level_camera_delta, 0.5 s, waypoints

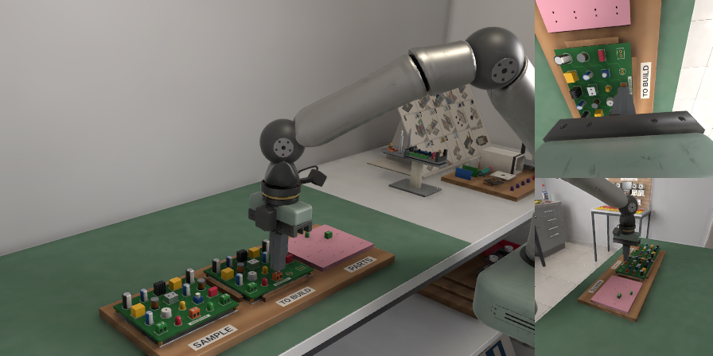R 32 480 947, 0 100 0, 70 0 -71, 0. Camera 1397, 1 32 95, 100 -3 0

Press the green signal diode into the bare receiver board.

R514491541501501500518
